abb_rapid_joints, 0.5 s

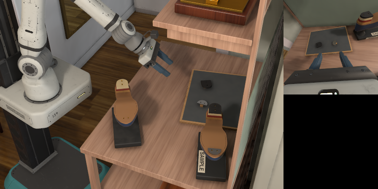R joints -28 7 127 -84 -3 -90, 535 261 169, 62 38 -68, 43 -89 -11, 58. Torso joints 444. Camera 1233 -748 1073, -49 59 -65, 79 62 -3
MoveAbsJ [-27.5,6.6,126.7,-84.3,-3.1,-90.1], vmax, fine, tool0;
g_MoveTo 57.6;
Set_torso [444.0];

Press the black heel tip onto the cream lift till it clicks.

MoveAbsJ [-23.0,13.5,120.0,-95.5,-21.2,-95.7], vmax, fine, tool0;
